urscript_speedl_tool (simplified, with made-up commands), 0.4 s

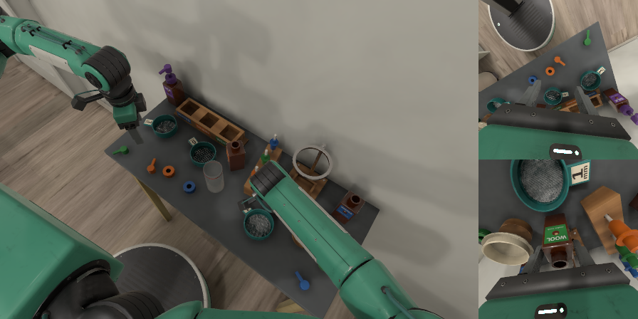R 130 744 311, 31 93 21, -57 0 82, 62. L -280 613 458, -1 100 0, -24 0 97, 70. Base. Camera 1617, 0 86 51, 100 0 0

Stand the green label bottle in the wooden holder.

right: speedl(in_tool([0.001, 0.001, 0.002, 0.00, 0.00, 0.00]), a=5)
right: rq_move(142)
left: speedl(in_tool([0.000, 0.000, 0.000, 0.00, 0.00, 0.00]), a=5)
left: rq_move(93)
set_base([0.000, 0.000, 0.000])
